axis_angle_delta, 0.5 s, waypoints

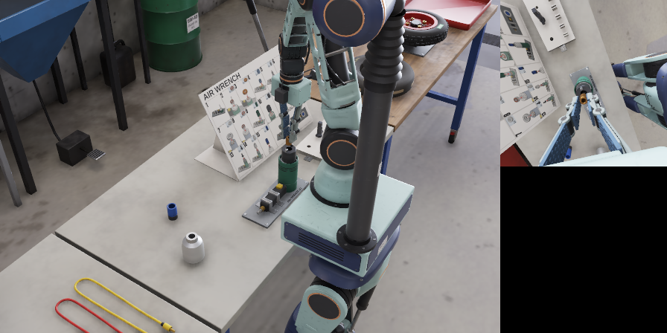R 283 -177 1032, 0 0 -100, -99 15 0, 16. Base. Camera -408 1020 2029, 44 -64 -63, -83 -56 -1

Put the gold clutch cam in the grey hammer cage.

position: -0.2 -0.1 -1.9; gripper: 0.0
